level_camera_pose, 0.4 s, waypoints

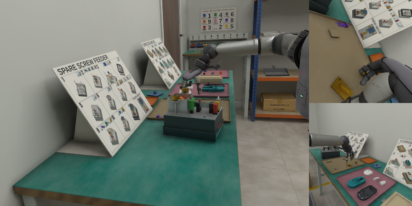R 147 314 1112, 0 100 0, -98 0 -18, 51, tips 12 1 106, 15 79 107, 3 52 96, -8 34 55. Base. Camera 369, -2 30 95, 100 6 0
R537579528500600500402500482051t500500500i500500500m500500500r500500500 B500500500

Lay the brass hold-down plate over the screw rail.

R537579528500600500402500482081t500488497i505511498m502538509
